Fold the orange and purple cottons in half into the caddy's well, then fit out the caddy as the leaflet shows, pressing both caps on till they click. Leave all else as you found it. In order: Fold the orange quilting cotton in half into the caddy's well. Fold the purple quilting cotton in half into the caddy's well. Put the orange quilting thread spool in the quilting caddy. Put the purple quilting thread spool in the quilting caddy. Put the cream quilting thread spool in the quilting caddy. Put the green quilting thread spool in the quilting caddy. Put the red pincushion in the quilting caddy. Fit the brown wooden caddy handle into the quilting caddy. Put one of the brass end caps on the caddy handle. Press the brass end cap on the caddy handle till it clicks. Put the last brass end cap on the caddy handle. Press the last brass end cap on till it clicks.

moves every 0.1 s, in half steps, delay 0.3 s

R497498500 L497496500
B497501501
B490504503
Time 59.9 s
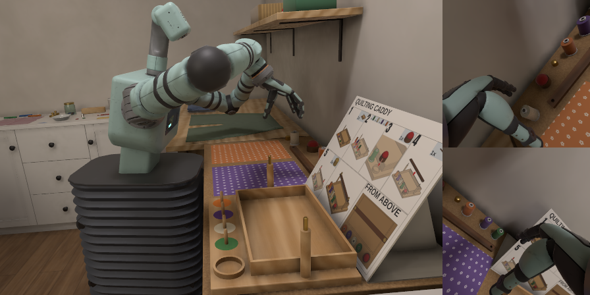C517 R543551501500600500600500491081t513490603i518589604m503590605e494511432 L558567595500600500400500509080t513510603i518411604m503410605e507566651

B479509505
B469513507
B460516510
R492492506 B453519512
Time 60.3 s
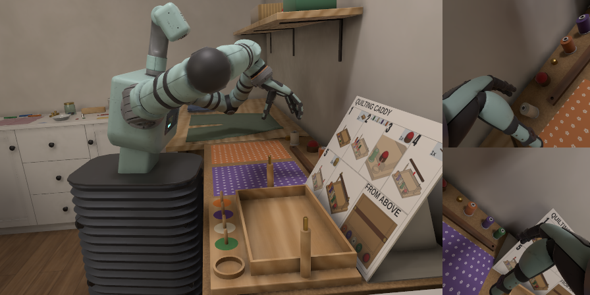C517 R541552503499600500600501492081t513490603i518589604m503590605e491510435 L554568597499600500400499508080t513510603i518411604m503410605e502566654

B446521513
B442523514
B440524515
B440524515
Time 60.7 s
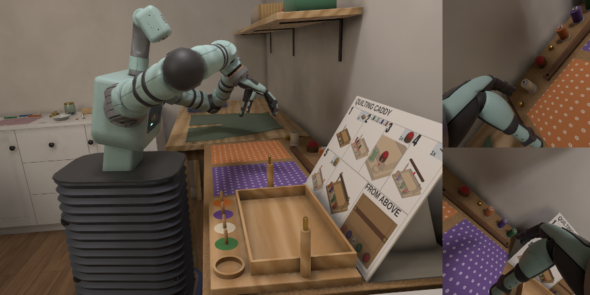C517 R524551516500600500600500495081t513490603i518589604m503590605e480510444 L535567610500600500400500505080t513510603i518411604m503410605e485566663

B441524515
B444522514
B449520513
B456518511
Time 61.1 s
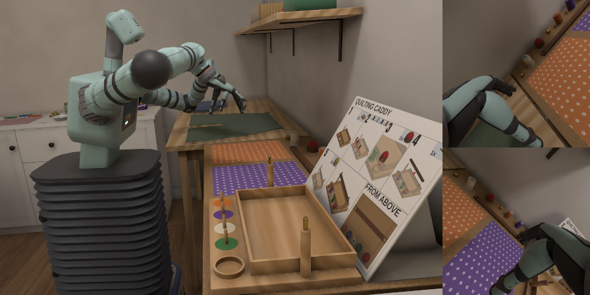C517 R497551535500600500600500500081t513490603i518589604m503590605e454510462 L503567630500600500400500500080t513510603i518411604m503410605e447566681

B464515509
B473511507
B483507504
hold
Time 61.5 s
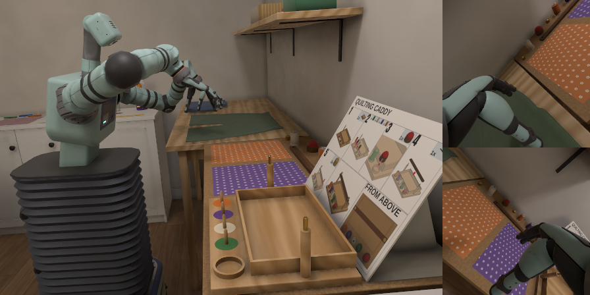C517 R479551547500600500600500503081t513490603i518589604m503590605e441511471 L482567641500600500400500497080t513510603i518411604m503410605e428567690

hold
hold
hold
hold
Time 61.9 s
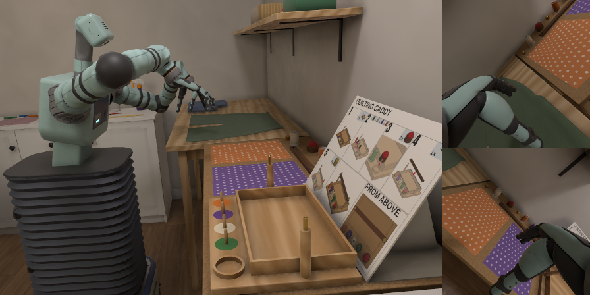C517 R474551550500600500600500504081t513490603i518589604m503590605e435511475 L476567645500600500400500496080t513510603i518411604m503410605e419567693

hold
hold
hold
hold
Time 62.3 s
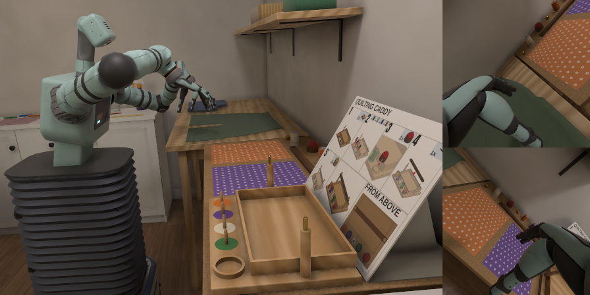C517 R474551550500600500600500504081t513490603i518589604m503590605e435510475 L476567645500600500400500496080t513510603i518411604m503410605e419566694

hold
hold
R494488499e498490501 L494488499e495470513
R494474499e492474503 L494474499e483432529
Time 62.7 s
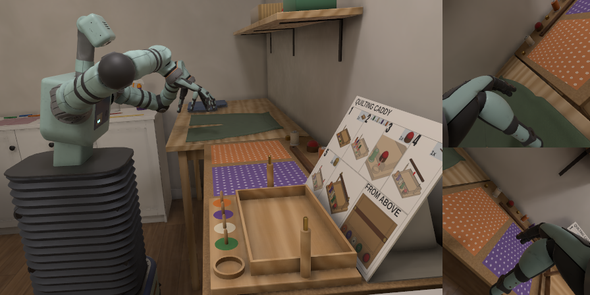C517 R474551550500600500600500504081t513490603i518589604m503590605e435511475 L476567645500600500400500496080t513510603i518411604m503410605e419566694

R494462499500500497500e488460504 L496462501e477412526
R494454499e486450505 L494452499499500498500e477408519
R496448498e485448506 L496446498e480408514
R499448498e486450505 L499446498e486418508
